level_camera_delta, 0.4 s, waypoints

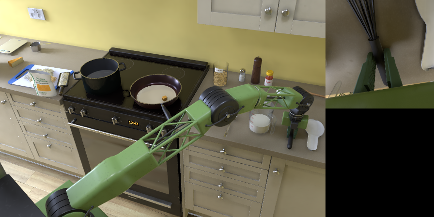R 559 1184 1207, 0 100 0, 93 0 -36, 18. Base. Camera 2099, -4 62 78, 100 7 0

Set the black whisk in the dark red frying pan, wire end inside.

R500440500500500500493
